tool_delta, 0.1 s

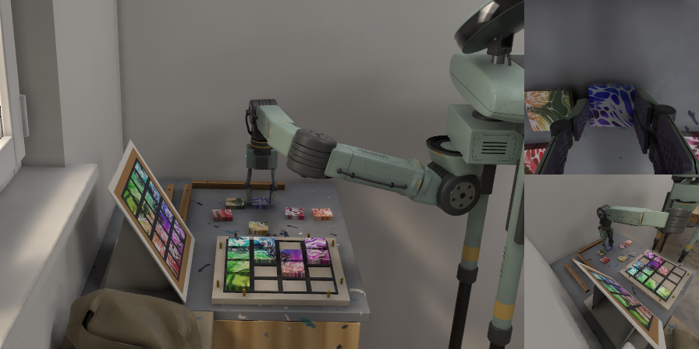R 20 820 1881, 0 100 0, 100 0 2, 49. Base. Camera 847, 1 37 93, 100 -3 0

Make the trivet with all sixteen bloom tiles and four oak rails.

R499501487500500499491 B500500500
